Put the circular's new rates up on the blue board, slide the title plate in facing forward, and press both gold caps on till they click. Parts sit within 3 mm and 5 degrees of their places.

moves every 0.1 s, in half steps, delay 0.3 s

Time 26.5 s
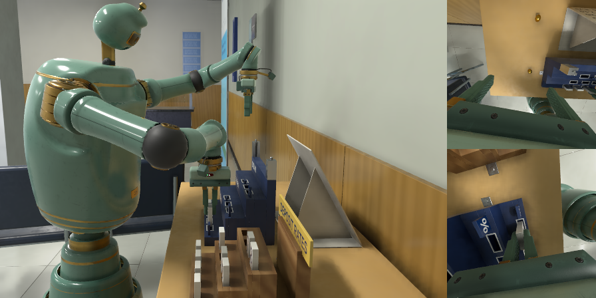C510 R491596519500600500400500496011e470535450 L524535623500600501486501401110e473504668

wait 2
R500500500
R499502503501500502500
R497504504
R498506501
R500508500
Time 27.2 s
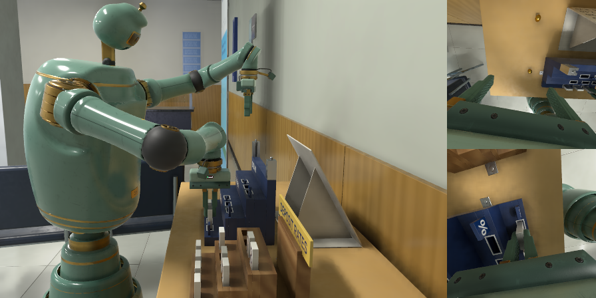C510 R491597518500600500400500496011e469536450 L524535623500600501486501401110e473504668

R500508500
R498508501
R498510501
R497510499
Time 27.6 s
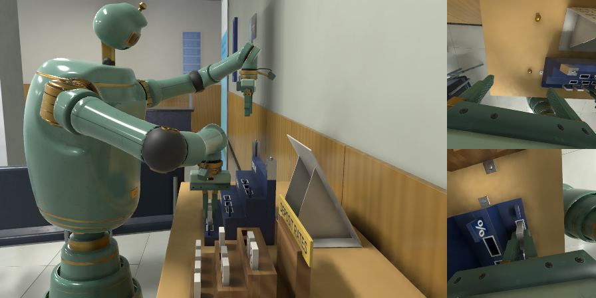C510 R491599519499600500400499496011e469537450 L524535623500600501486501401110e473504668

R499508498
R500506500
hold
hold
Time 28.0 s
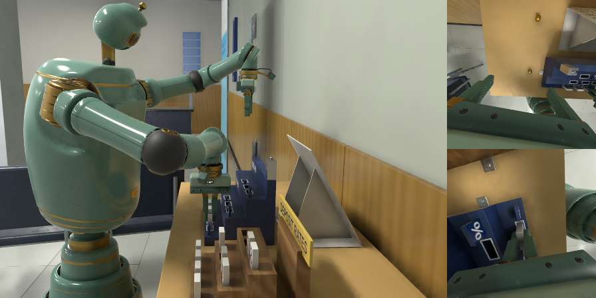C510 R490601519499600500400499496011e469538450 L524535623500600501486501401110e473504668

R500500500500500500519
hold
hold
hold
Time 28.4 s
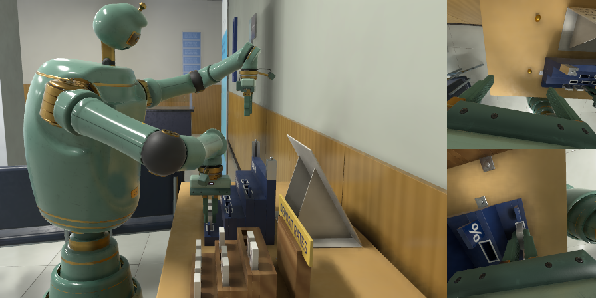C510 R491601519499600500400499496011e469538450 L524535623500600501486501401110e473504668

R497496499
R497478499
R501458497
R505440477
R514432451e485460460
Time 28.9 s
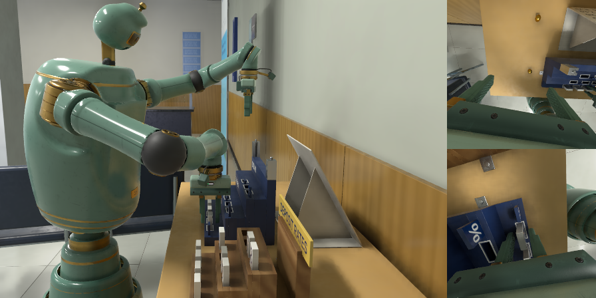C510 R490601519499600500400499496030e469537450 L524535623500600501486501401110e473504668

R522446424
R529466407
R531476399
R532478400499500498500
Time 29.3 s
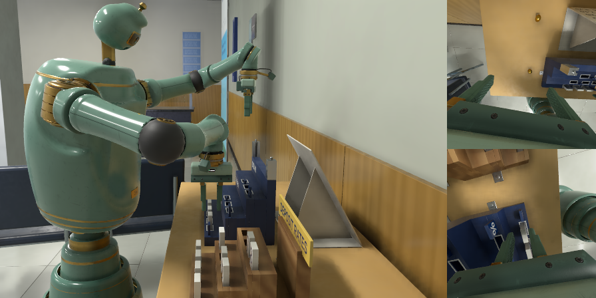C510 R493588512499600500400499496030e466529442 L524535623500600500486500401110e473504668

R531478399
R531478399
R531478399
R533478398
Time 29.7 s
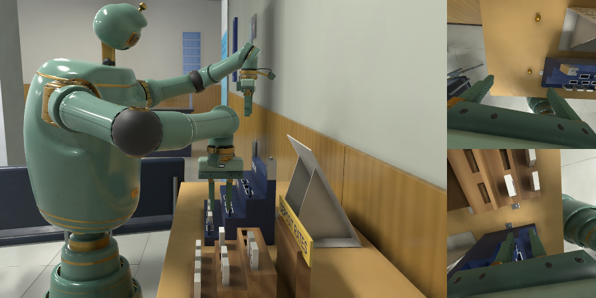C510 R500583490500600501400500496030e455523430 L524535623500600501486500401110e473504668

R532478400
R532478400
R531486401
R529502407
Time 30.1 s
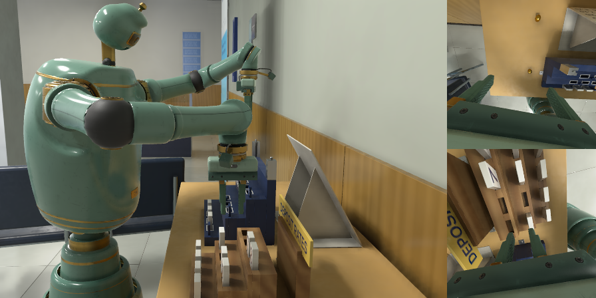C510 R506578467500600501400500496030e447519424 L524535623500600501486500401110e473504668

R520530437
R510554472
R502552492
R500534500
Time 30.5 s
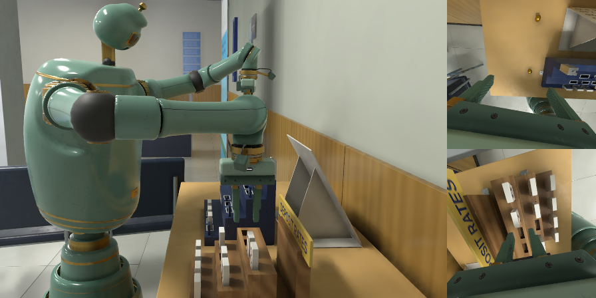C510 R513577447499600501400499497030e445518423 L524535623500600501486501401110e473504668

R500516500
hold
hold
hold
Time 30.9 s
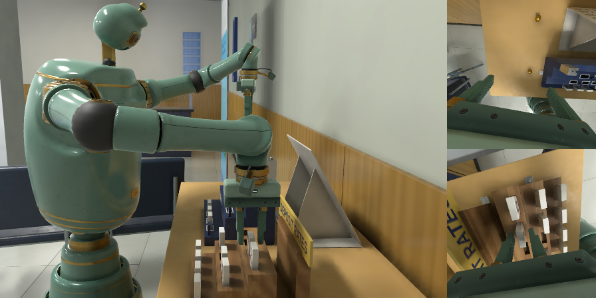C510 R513587445499600500400499496030e445522423 L524535623500600501486501401110e473504668

hold
R498500501500500500470
hold
hold
hold
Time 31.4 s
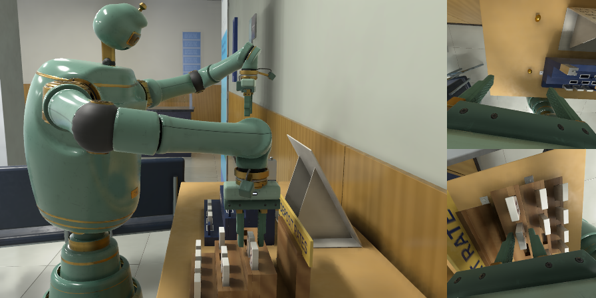C510 R513587445500600500400500496022e445522423 L524535623500600501486501401110e473504668

R500490500
R500468500
R498448513
R493434538
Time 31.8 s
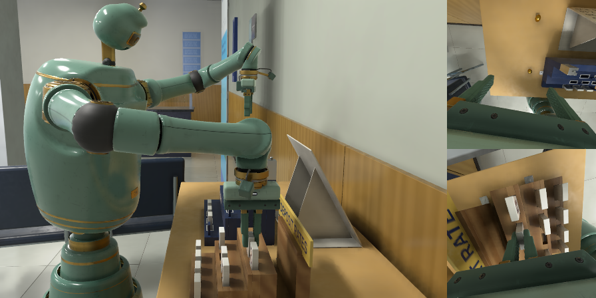C510 R513586445500600500400500496011e445522423 L524535623500600501486501401110e473504668

R491442567
R488468591
R488492602
R489500609
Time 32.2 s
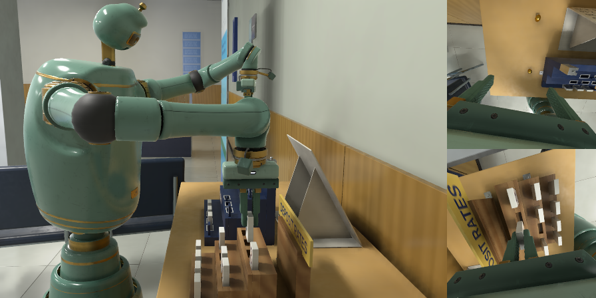C510 R513574453500600500400500497011e446517424 L524534623500600501486501401110e473504668

R488500607
R486500608500498500500
R486500608
R488500607
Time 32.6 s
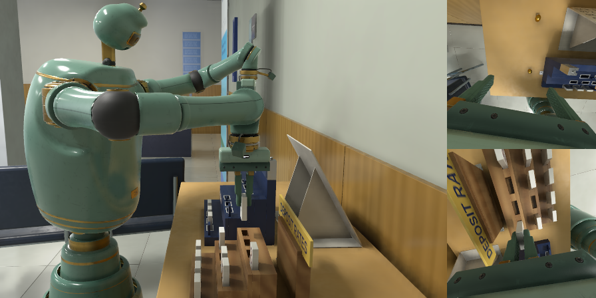C510 R511573475500600500400500497011e455517430 L524535623499600501486501401110e473504668

R488500607e549516557
R486500608
R486500608
R488500607
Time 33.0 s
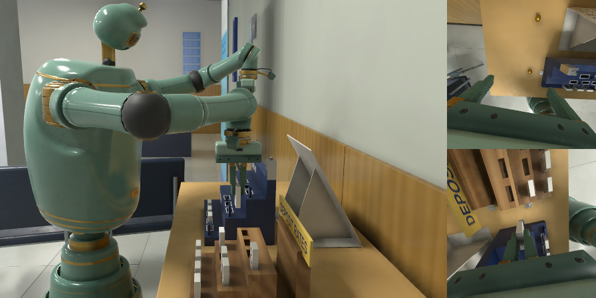C510 R508574499500600499400500496011e466519441 L524535623500600501486501401110e473504668

R487500605
R487500605
R487500605503500501500
R487502605e526514590
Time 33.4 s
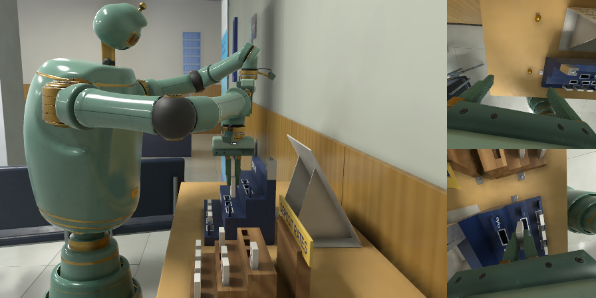C510 R506574522500600499400500496011e476521457 L524535623500600501486501401110e473504668

R489516593
R492538568
R496546539
R497538515
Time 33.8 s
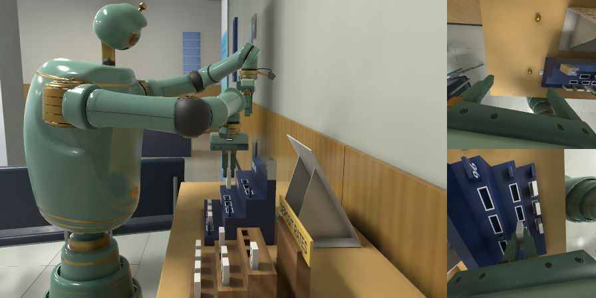C510 R504576545499600499400499496011e482523476 L524535623500600501486501401110e473504668

R499522503
R499510498
hold
hold
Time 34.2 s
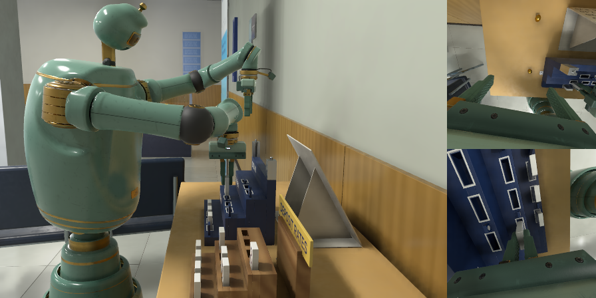C510 R503583550499600500400499496011e483528481 L524535623500600501486501401110e473504668

hold
R500500500
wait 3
R498500496
R499502494497500499500
R501504493
